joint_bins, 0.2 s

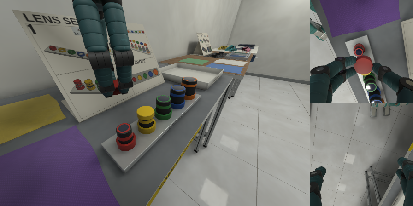R joints 82 83 -38 115 104 -108 -35, 412 -295 255, 1 0 -100, 0 100 0, 126, tips 0 -75 146, 12 74 147, -12 74 147. L joints 112 70 -84 140 -81 78 141, 313 144 153, 0 0 -100, 66 75 0, 27, tips 0 28 146, 12 -17 146, -12 -16 147. Torso joints 448. Base. Head 20 32. Camera 189 30 210, 80 29 -53, 34 -94 0

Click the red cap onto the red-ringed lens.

128 128 128 128 128 128 128 255 128 128 128 128 128 128 128 128 128 124 121 126 129 119 125 134 26 128 128 128 128 128 128 128 128 128 128 128 128 128 128 128
